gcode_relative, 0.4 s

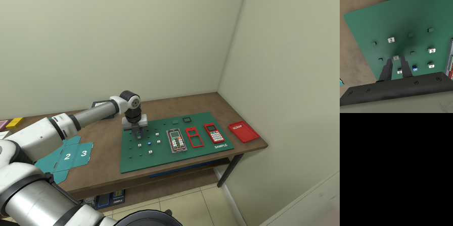R 701 -53 44, -1 0 -100, -18 -98 0, 23. Base. Camera 248 -33 568, 69 -30 -66, -40 -92 0

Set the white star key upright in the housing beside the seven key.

G91 G1 X0.9 Y-0.1 Z-5.9 A-0.1 B-0.2 C0.0 S23.1
